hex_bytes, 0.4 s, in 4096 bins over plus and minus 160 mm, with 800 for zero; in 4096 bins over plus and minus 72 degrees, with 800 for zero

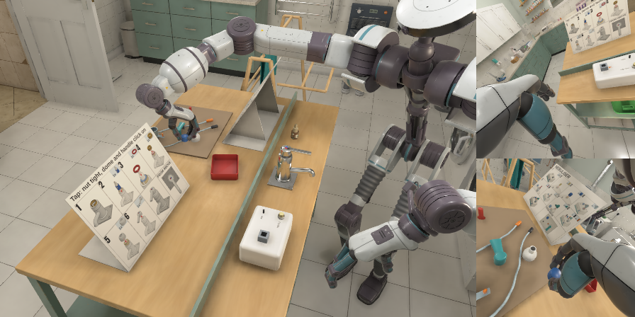R -224 885 1267, 0 100 1, 94 0 33, 19, tips 22 38 152, 34 78 154, 8 77 154. L 290 752 516, 0 100 0, 98 0 18, 119, tips 22 14 152, 30 -130 154, 6 -130 154. Base. Camera 985, 0 62 78, 100 0 0

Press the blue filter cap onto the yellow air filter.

40C96E5F87FB808774F7A800800800800800800800800800800800800800800800000800800800800800800800800800800800800
